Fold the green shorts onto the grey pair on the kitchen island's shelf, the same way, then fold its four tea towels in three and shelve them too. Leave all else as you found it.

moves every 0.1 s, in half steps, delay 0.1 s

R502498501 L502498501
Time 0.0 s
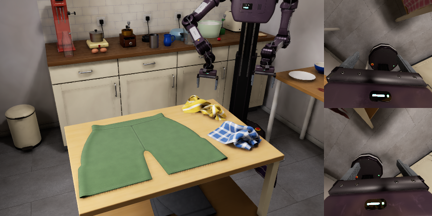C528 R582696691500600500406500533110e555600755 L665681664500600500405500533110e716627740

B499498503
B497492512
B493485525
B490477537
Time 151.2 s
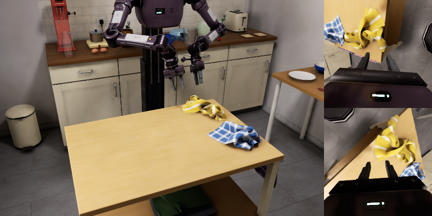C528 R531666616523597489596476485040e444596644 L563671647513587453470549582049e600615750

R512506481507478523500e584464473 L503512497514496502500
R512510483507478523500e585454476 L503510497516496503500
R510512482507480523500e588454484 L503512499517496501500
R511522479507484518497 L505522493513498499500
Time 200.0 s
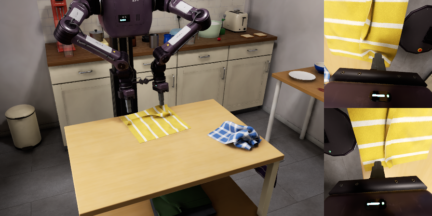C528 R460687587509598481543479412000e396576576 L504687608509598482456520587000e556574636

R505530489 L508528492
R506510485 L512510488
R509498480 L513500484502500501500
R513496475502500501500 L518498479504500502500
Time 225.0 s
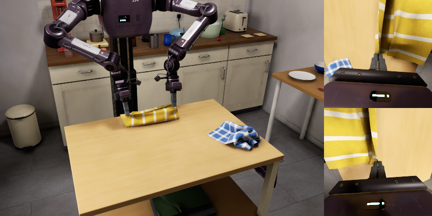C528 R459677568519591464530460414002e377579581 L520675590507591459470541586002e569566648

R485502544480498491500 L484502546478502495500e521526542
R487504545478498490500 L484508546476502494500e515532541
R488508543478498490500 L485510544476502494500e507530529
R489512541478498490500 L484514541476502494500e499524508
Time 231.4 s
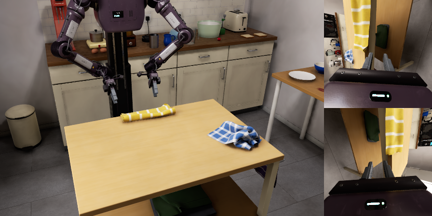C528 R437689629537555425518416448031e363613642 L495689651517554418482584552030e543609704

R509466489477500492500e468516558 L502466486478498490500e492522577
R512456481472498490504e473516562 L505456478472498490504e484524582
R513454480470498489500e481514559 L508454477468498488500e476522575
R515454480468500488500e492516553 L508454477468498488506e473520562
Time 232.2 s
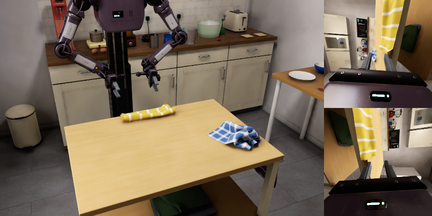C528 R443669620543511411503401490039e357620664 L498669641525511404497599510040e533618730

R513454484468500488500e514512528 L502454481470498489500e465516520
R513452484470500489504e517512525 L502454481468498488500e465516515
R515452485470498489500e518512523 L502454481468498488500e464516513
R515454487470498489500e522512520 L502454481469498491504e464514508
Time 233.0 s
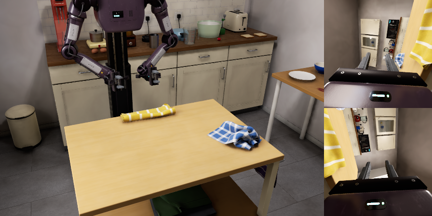C528 R449650614542465416488406532043e366625674 L499650633526465410513594467044e518624734

R503486499491500496500e509502504 L499488497
L499496502497500501500
L499498502
hold
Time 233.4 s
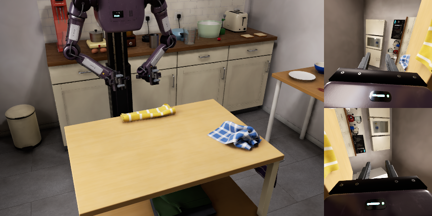C528 R450649613542463417486407535046e367625674 L499650633526463411513593465044e517624734

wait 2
L499498502
hold
R499504502 L499504502
R499516502e498516499 L499516502e498516499
R499528502e494530498 L499528502e502532501
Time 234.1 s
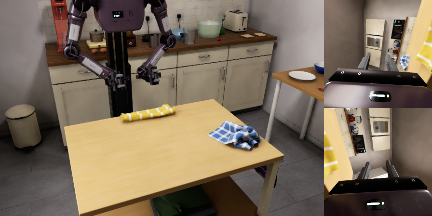C528 R450650613542463417486407535046e368627675 L499650633526463411513593465044e516626734

R497536501e494540498 L499536502e502540501
R500544500e502542501 L499544502e496542498
R499552502e507544503 L499552502e491544496
R499548502e506542502 L499548502e493544497
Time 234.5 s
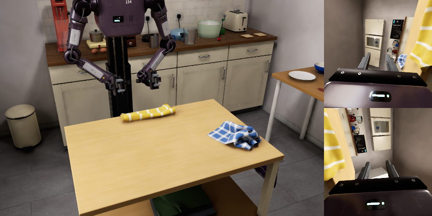C528 R450660613542463417486407535046e368636675 L499660633526463411513593465044e515635734

R499542502e500540500 L499542502e498542499
R499540502e498540499 L499538502e500542500
R499540502e498540499 L499538502e500540500
R499536502e496538498 L499538502e502540501
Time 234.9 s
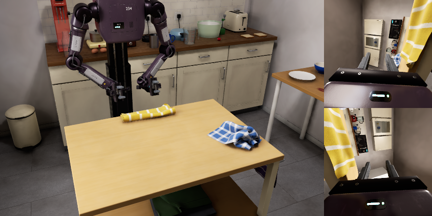C528 R450671613542463417486407535046e368645675 L499671633526463411513593465044e515645734

R499536502e496540498 L499538502e500540500
R499540502e498540499 L499538502e501540498
R499540502e498540499 L499540502e501540498
R500540500e500540500 L499542502e498542499
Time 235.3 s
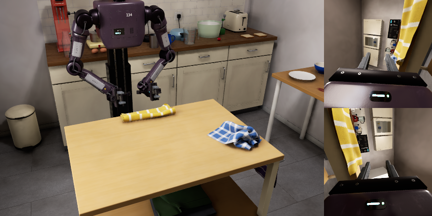C528 R450679614542463417486407535046e368654675 L499679633526463411513593465044e515654734

R500538500e498540499 L499538502e500540500
R499540502e498540499 L499538502e500540500
R499540502e498540499 L499540502e498542499
R499540502e498540499 L499540502e498542499
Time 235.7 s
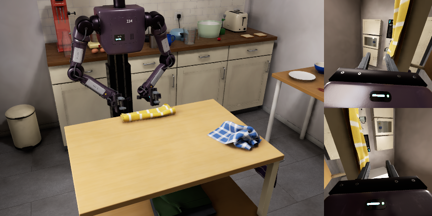C528 R450688613542463417486407535046e368664675 L499688633526463411513593465044e515663734

R499534502e494540498 L500534500e504540500
R499526502e489536495 L500524500e510536502
R499514502e491522496 L499514502e508522501
hold
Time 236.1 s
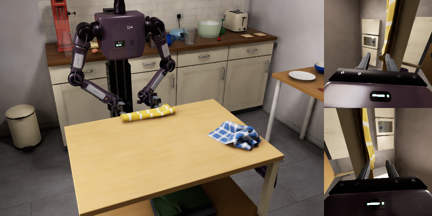C528 R449695613542463417486407535046e367671674 L499695633526463411513593465044e517670734

L499498502
hold
hold
R503500493 L503500493
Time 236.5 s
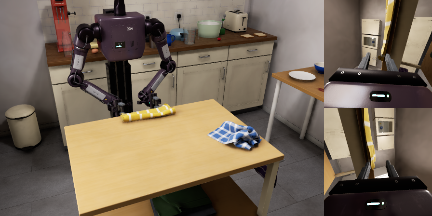C528 R450695613542463417486407535046e367671674 L499695633526463411513593465044e517670734

R505500483e504500502 L505500483e493502497
R509500474e505502504 L509500474e487504499
R512502468500498500500e508502506 L511502470501500498500e487504499
R513502466e511502505 L514500467e487504494
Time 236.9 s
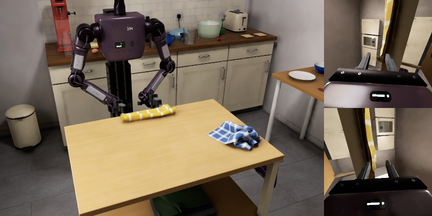C528 R451695609542463417486407535046e369671675 L501695628526463411513593465044e515671733

R513502466e512504503 L513500466e488504493
R510500472e510504502 L510500472e490504493
R506500481e508502501 L508500482e491504496
R503500493e504502502 L503498493
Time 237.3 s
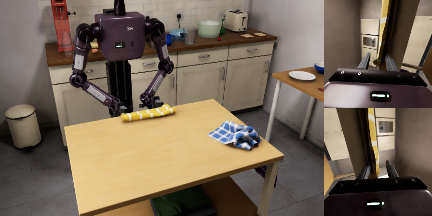C528 R454695602542463417486407535046e371672676 L503695621526463411514593465044e512671732

hold
hold
hold
hold
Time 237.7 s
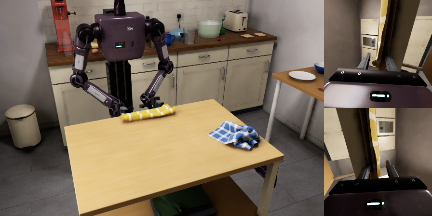C528 R454696601542463417486407535046e371672676 L504695621526463411514593465044e513671732

hold
L500500500
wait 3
R500498500499500502489 L502500501498500499491
R500498500497502501479 L502500501498500499481
L500498500
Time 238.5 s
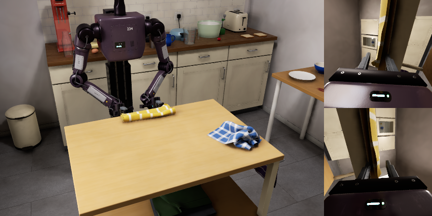C528 R454695601542463417487407535046e371672676 L504695620526462411514593465044e512672732

R500498500500500500469 L501498498500500500471
R501498498
R502500496500500500482 L501500498500500500474
R502500496 L501498498
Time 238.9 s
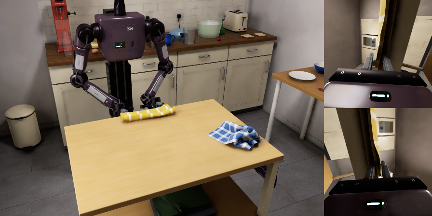C528 R455695600542463417487407535008e372672675 L504695620526462411514593465013e512672732

R501498498500500500495 L501498498500500500495
R499498497 L501498498
L501500498
hold
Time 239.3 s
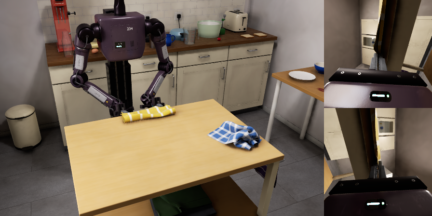C528 R455695600542462418487407536003e372672675 L504695619526462411514592465003e512672731

hold
L501500498
R501500498
hold
hold
